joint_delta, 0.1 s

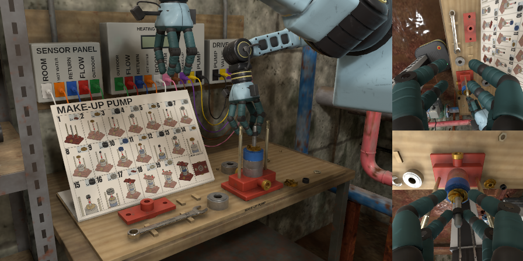R joints 86 29 -99 98 -80 81 -9, 399 -61 189, -25 6 -97, -24 -97 0, 28, tips 19 -23 131, 19 22 131, -19 16 134, -19 -15 134. L joints 136 52 -121 112 -63 87 31, 423 212 383, 0 0 -100, 93 -37 0, 29, tips 19 23 131, 19 -23 131, -19 -23 131, -19 23 131. Torso joints 795. Base. Camera -110 757 464, 63 -73 -28, -76 -65 0

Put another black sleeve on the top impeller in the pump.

R472487506439540513447499t500500500i500500500m500485495r500515495 L499500500499500500499501i500499500m500500499r500500500 B500500500
